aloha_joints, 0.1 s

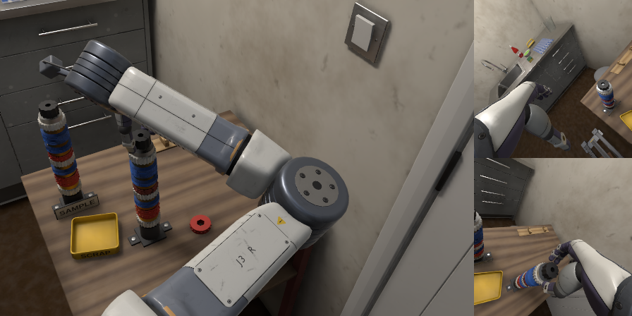R joints 84 59 -68 113 55 -103 79, 552 -318 294, 0 0 -100, 82 -58 0, 45, tips 15 16 125, 23 77 126, 6 76 125, -10 40 66, -21 39 59. L joints 101 11 -70 78 62 -97 60, 625 -7 417, 0 0 -100, -100 0 0, 96, tips 15 12 123, 21 -106 124, 4 -106 125, -13 -107 122, -28 -104 102. Torso joints 650. Base. Camera -76 -297 828, 69 -23 -68, -25 -97 7
[1.764, 0.199, -1.223, 1.354, 1.081, -1.699, 1.045, 1.00, 0.015, 0.012, 0.123, 0.021, -0.106, 0.124, 0.004, -0.106, 0.125, -0.013, -0.107, 0.122, -0.028, -0.104, 0.102, 1.458, 1.025, -1.181, 1.969, 0.967, -1.797, 1.382, 0.47, 0.015, 0.016, 0.125, 0.023, 0.077, 0.126, 0.006, 0.076, 0.125, -0.010, 0.040, 0.066, -0.021, 0.039, 0.059, 0.650, 0.000, 0.000, 0.000]

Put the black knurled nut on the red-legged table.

[1.764, 0.200, -1.223, 1.354, 1.081, -1.699, 1.045, 1.00, 0.015, 0.012, 0.123, 0.021, -0.106, 0.124, 0.004, -0.106, 0.125, -0.013, -0.107, 0.122, -0.028, -0.104, 0.102, 1.458, 1.023, -1.182, 1.968, 0.967, -1.797, 1.382, 0.22, 0.015, 0.030, 0.125, 0.023, 0.063, 0.126, 0.006, 0.064, 0.125, -0.010, 0.040, 0.066, -0.021, 0.039, 0.059, 0.650, 0.000, 0.000, 0.000]
